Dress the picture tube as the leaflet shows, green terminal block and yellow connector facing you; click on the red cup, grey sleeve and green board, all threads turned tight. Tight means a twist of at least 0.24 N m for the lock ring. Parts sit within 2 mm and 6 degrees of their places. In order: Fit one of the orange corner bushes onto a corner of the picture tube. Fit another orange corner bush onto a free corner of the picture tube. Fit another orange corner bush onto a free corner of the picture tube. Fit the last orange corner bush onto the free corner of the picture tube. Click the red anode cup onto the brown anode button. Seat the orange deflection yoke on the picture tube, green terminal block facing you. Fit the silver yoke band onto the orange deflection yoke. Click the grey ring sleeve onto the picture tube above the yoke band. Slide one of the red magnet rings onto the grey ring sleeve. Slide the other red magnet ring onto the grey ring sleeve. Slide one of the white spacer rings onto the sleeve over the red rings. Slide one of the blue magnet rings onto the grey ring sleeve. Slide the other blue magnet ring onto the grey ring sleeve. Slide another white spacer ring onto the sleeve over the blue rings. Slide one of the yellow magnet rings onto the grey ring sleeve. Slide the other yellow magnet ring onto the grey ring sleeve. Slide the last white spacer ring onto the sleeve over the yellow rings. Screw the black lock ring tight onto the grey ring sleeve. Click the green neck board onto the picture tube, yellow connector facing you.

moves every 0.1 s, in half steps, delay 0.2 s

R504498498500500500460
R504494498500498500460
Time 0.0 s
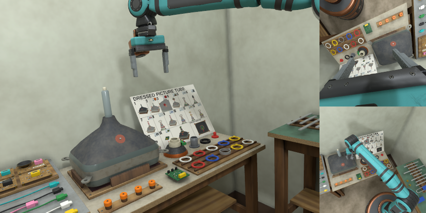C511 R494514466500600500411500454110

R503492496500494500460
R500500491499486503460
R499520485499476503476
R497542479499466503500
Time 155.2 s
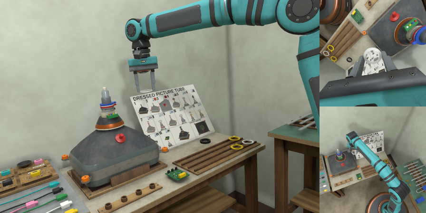C511 R479526488501600500400501492050

R382444471500520500500
R379462470500520500500
R382480471501520502500
R402498476499516503500
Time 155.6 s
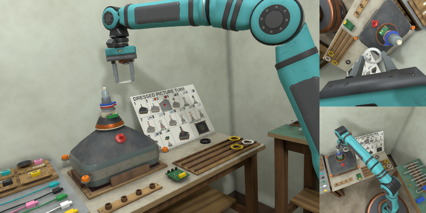C511 R458517483501600500400501504050

R430510484499512503500
R460514490
R484512495
R496506497500502500500
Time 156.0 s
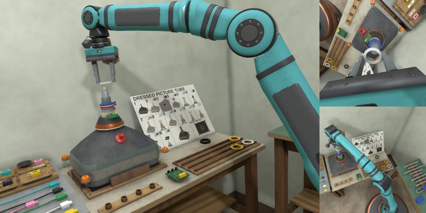C511 R446519480500600500401500510050

R502502499
hold
hold
hold
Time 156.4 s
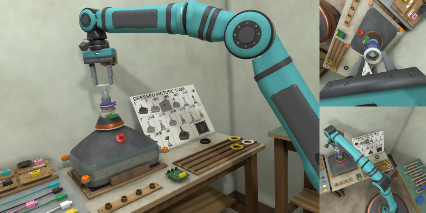C511 R446520480500600500401500511050

hold
hold
R504496500
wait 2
R504506500
R504520500503500501500
R504540500
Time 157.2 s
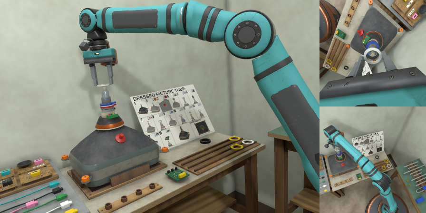C511 R446520480500600500401500511050

R502554499
R502556499
R503548501
R504530500
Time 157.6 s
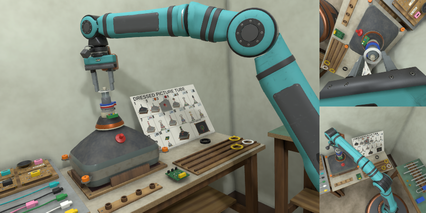C511 R446529481500600501401500511050

R504514500
R504504498
hold
R502498499
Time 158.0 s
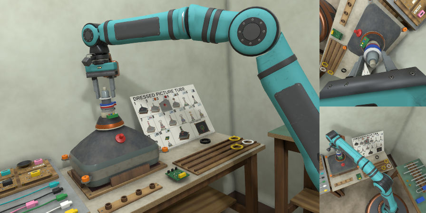C511 R446533481500600501401500511050

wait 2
R502506499
R504514498
R504522498
R502520499
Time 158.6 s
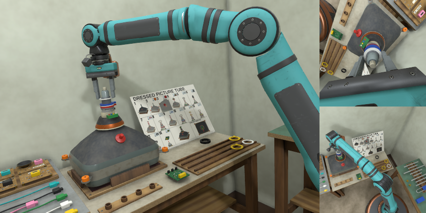C511 R446534481500600501401500511050

R502514499
R502506499500500500515
hold
hold
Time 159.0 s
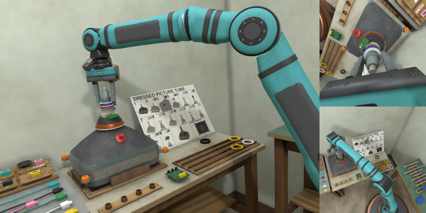C511 R446537481500600501401500511050

hold
R504494500
R504482500500498500500
R504464500500496500500
R502432499500492500500
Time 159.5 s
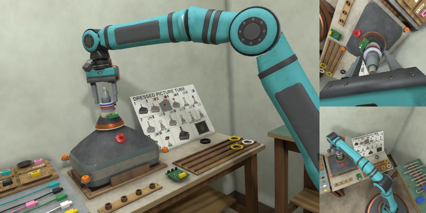C511 R446537481500600501401500511065

R504406500500490500500
R514388501500486500500
R529394503500484500500
R554426507500482500500
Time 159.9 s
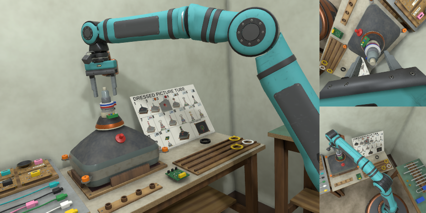C511 R447524481500600501400500505065

R576466511500482500500
R598514513500482500500
R611546515500484500500
R618566516500484500500
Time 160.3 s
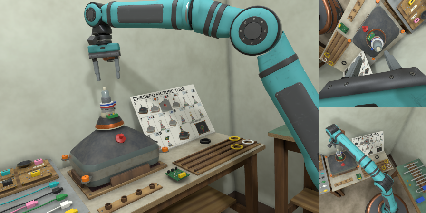C511 R455515482500600501400500496065

R619574517500484500500
R619576517500484500500
R618576516500484500500
R620576515500484500500
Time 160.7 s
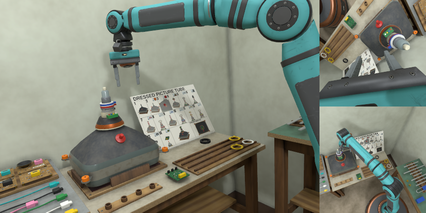C511 R477528486500600501401500485065

R620574515500484500500
R618574516500484500500
R619574517500484500500
R619576517502484499500
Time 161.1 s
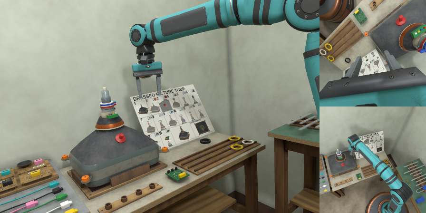C511 R494539488500600500403500477065

R619576517502484499500
R618576516502486499500
R618576516500486500500
R618576516500484500500
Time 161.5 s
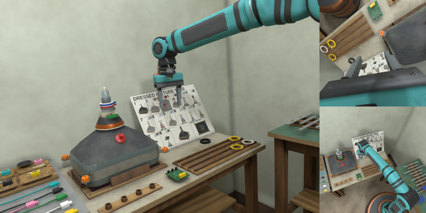C511 R516555492500600500406500467065

R618574516500484500500
R618574516502484499500
R616576517502484499500
R616576517502484499500
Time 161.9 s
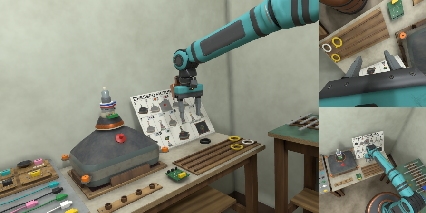C511 R533566495499600500408499460065

R617576518499484498500
R618576516499484498500
R618576516500484500500
R613574516502484499500
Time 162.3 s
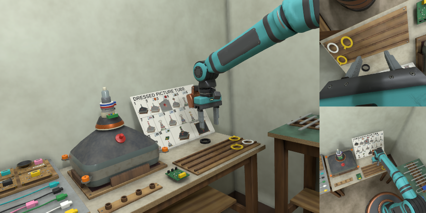C511 R555581498500600500413500450065

R608572514502486499500
R586564512501488497500
R561554508
R534536504
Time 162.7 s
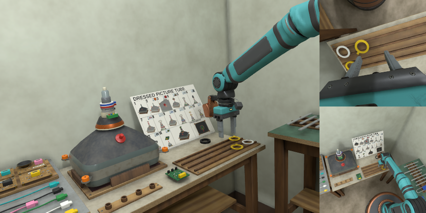C511 R571592501499600500417499444065

R514522501502498499500
hold
hold
hold
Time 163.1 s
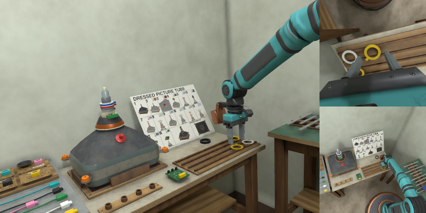C511 R577599502500600500419500442065

R502498499
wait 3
R499498498
hold
R496498497
R499498498
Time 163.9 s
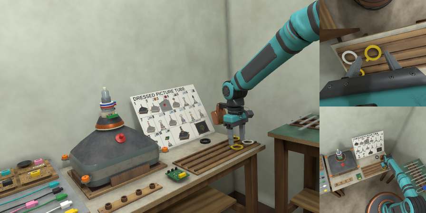C511 R577599502500600500419500441065

hold
hold
R501508497
R499520498
R499528498
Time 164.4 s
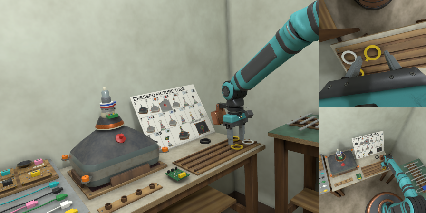C511 R577599502500600500419500441065

R500528500
R502518499
hold
hold
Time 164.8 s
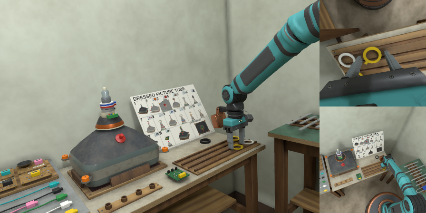C511 R577604502500600500419500441065

R501498497500500500479
hold
hold
hold
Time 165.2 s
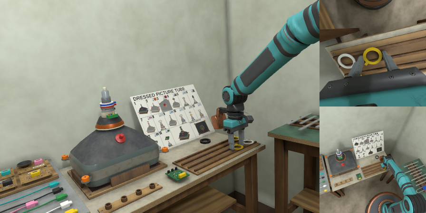C511 R577604502500600500419500441052

R499496498
R497484499
R490468499500502500490
R468444495500506500500
R440426490500510500500
R414412485500514500500
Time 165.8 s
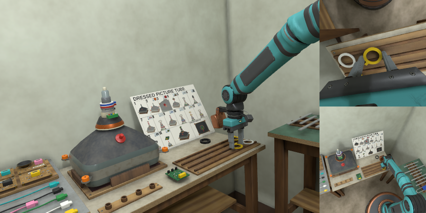C511 R576602502500600500419500442052

R399408482499516503500
R395406482499516503500
R392406481499516503500
R392404481500518500500
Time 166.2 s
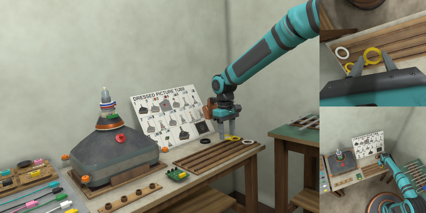C511 R562588499500600500414500449052

R392404481500518500500
R392406481498518501500
R392406481498518501500
R392406481498518501500
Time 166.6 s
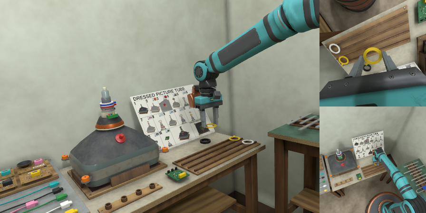C511 R544572496501600501409501458052

R392406481500518500500
R392406481501516502500
R392406481501516502500
R393406483498516501500
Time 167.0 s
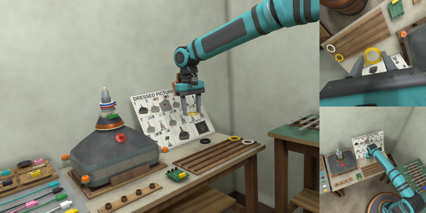C511 R523554493501600500405501468052

R395406482498518501500
R393408483498518501500
R392408481501518502500
R387412480500518500500
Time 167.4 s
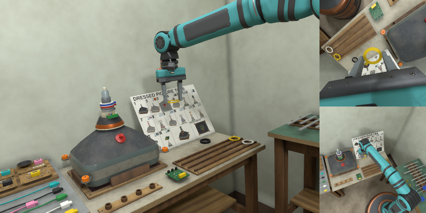C511 R507541490500600500403500477052

R385418481500518500500
R380426481498518501500
R376436481499518503500
R370446479499518503500
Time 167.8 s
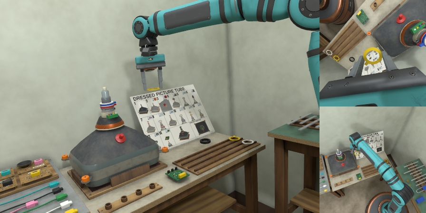C511 R487526487501600500401501487052

R368458479500518500500
R367474477500518500500
R370488479500516500500
R393502483498514501500
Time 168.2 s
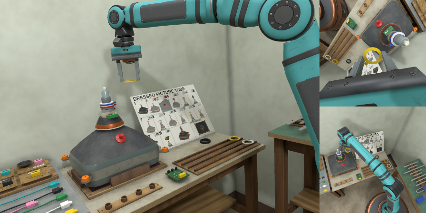C511 R466517484500600500400500498052

R421512488498510501500
R455514493
R479512495501504502500
hold
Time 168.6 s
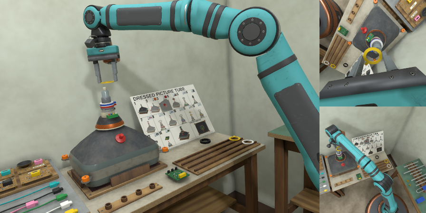C511 R448518481501600500400501506052

hold
hold
hold
hold
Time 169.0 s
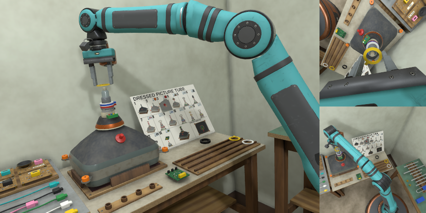C511 R446520481500600500400500507052

hold
R504496500
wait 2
R504506500
R504520500503500501500
R504542500
R504556498
R504556498
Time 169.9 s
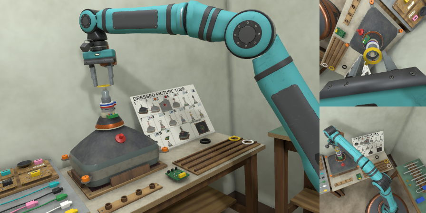C511 R446523481500600501400500507052

R502546499
R502528499
R502514499
hold
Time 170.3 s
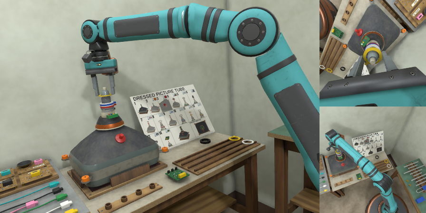C511 R446532481500600501400500507052

R504500500
hold
hold
R502504499
R502510499
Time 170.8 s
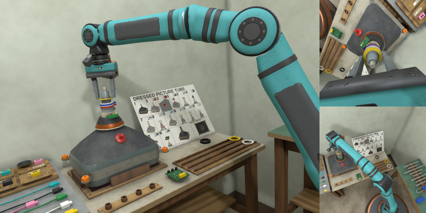C511 R446533481500600501400500507052

R502516499
R504516498
R504512498
R504506498500502500513
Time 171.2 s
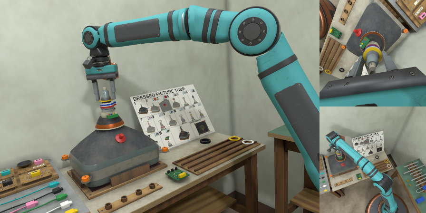C511 R446535481500600501400500507052

hold
hold
hold
R502494499
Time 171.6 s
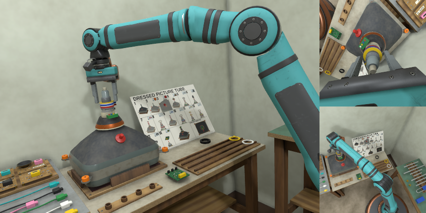C511 R446536481500600501400500508065

R502482499500498500500
R502464499500496500500
R504432500500494500500
R504406500500490500500
R515390503500488500500
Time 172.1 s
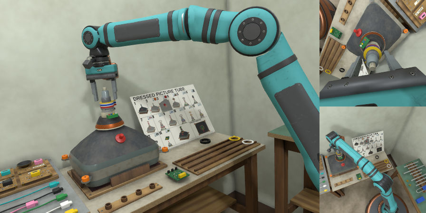C511 R446532481500600501400500506065

R527392508500486500500
R552422515500484500500
R574462523500484500500
R596508530500484500500
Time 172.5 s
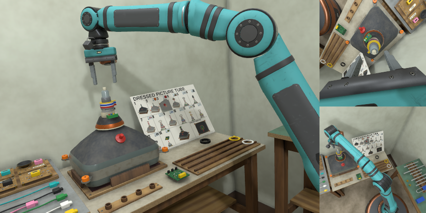C511 R450515482500600501400500498065

R608542535500484500500
R614560538500484500500
R616568537500486500500
R616570537500486500500
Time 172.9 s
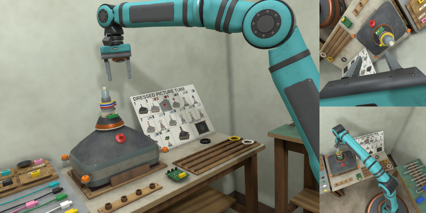C511 R466520488500600501401500489065

R616572537500486500500
R615572535500486500500
R615572535502486499500
R616570537502486499500
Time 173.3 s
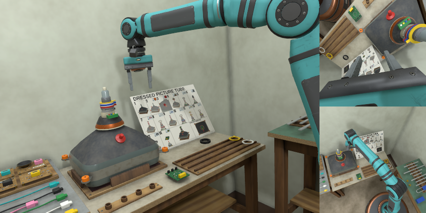C511 R485532494500600501402500481065

R616570537502486499500
R616570537500486500500
R614570538500486500500
R614570538500486500500
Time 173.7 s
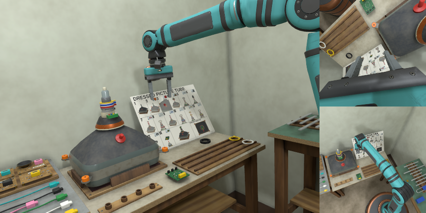C511 R504545501500600501404500473065

R614570538500486500500
R615570535502486499500
R615572535501486497500
R615572535501486497500
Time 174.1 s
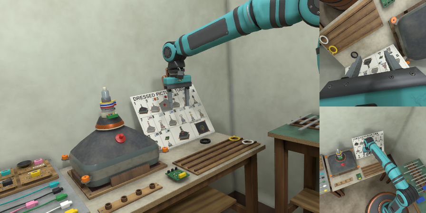C511 R523557508499600500406500465065

R614572538500486500500
R614572538500486500500
R614570538500486500500
R613570536502486499500
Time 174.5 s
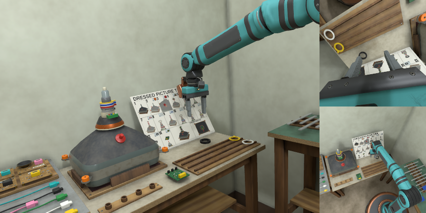C511 R542570514500600500410500457065

R613570536502486499500
R613572536502486499500
R614572538499486498500
R611572537499486498500
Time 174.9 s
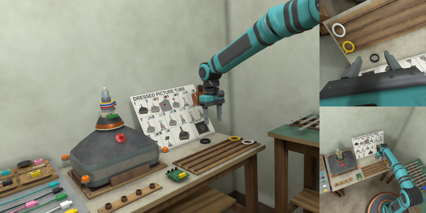C511 R561582521499600500414500450065

R605568534500486500500
R584560525502490499500
R560548518502492499500
R532534508
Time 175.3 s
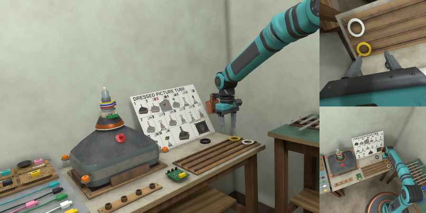C511 R578594527499600500418499443065

R514522504
hold
hold
hold
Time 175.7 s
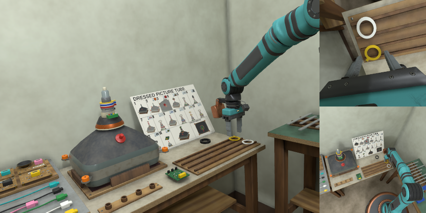C511 R582599528500600500419500442065

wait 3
R498498496
hold
hold
R499498498
hold
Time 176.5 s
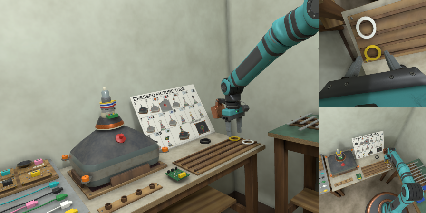C511 R582599528500600500419500442065

hold
R499508498
R501518497
R501526497
R502528499
hold
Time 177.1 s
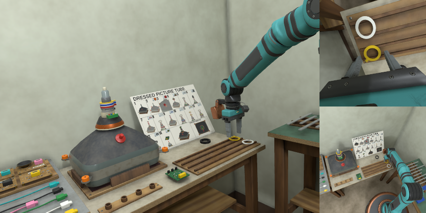C511 R582601528500600500419500442065

R500510500
hold
R499498498500500500479
hold
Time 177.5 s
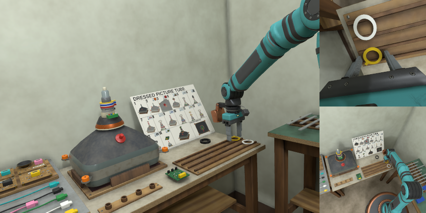C511 R582605528500600500419500442065

hold
hold
R501496497
R498484496
R490470494
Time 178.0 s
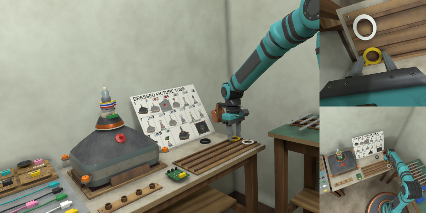C511 R582604528500600500419500442052

R464448488500506500500
R435434476500510500500
R409424467500514500500
R395422462500514500500
